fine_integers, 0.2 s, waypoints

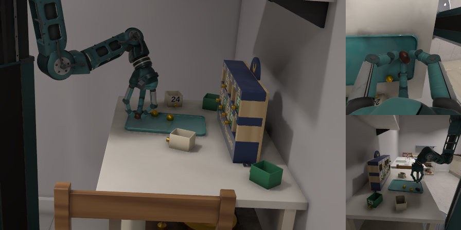R 260 249 46, -6 -9 -99, -100 6 6, 24, tips 0 -20 152, 18 10 152, -18 10 152. Base. Camera 1025 -971 583, -43 83 -35, 87 48 7
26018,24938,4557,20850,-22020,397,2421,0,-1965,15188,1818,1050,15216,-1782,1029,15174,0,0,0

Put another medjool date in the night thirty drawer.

30681,23725,5947,18686,-24190,202,970,0,-1541,15007,1112,704,14917,-1194,693,14891,-6,0,4
